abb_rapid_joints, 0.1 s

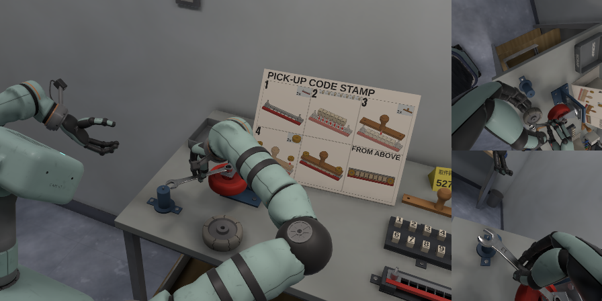R joints 118 73 -82 100 129 -61 18, 577 -117 988, -2 8 -100, 62 78 5, 9, tips 13 29 104, 18 51 105, 3 51 105. L joints 83 76 -35 117 126 -69 -164, 538 94 1065, 41 -91 0, 0 0 100, 45, tips 13 -11 104, 18 -68 105, 4 -68 105. Torso joints 121. Base. Camera -156 -493 1682, 74 31 -60, 41 -91 3
T_ROB_R: MoveAbsJ [117.9,72.5,-82.4,100.0,128.9,-61.5,18.2], vmax, fine, tool0;
T_ROB_R: g_MoveTo 9.2;
T_ROB_R: Set_thumb [13.2,29.0,104.4];
T_ROB_R: Set_index [18.1,50.8,105.5];
T_ROB_R: Set_middle [3.0,50.7,104.9];
T_ROB_L: MoveAbsJ [83.4,76.3,-34.9,117.1,125.6,-68.8,-163.9], vmax, fine, tool0;
T_ROB_L: g_MoveTo 44.6;
T_ROB_L: Set_thumb [13.1,-10.6,104.2];
T_ROB_L: Set_index [17.9,-68.0,105.4];
T_ROB_L: Set_middle [3.8,-67.7,105.3];
Set_torso [121.1];
Set_base [0.0,0.0,0.0];

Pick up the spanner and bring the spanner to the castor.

T_ROB_R: MoveAbsJ [117.3,72.6,-82.2,99.9,129.1,-61.4,17.2], vmax, fine, tool0;
T_ROB_R: g_MoveTo 0.0;
T_ROB_R: Set_thumb [13.9,38.9,101.0];
T_ROB_R: Set_index [17.6,45.0,103.8];
T_ROB_R: Set_middle [3.3,47.7,103.9];
T_ROB_L: g_MoveTo 44.9;
T_ROB_L: Set_thumb [13.5,-10.8,104.2];
T_ROB_L: Set_index [17.7,-68.2,105.4];
Set_base [0.1,0.0,0.0];
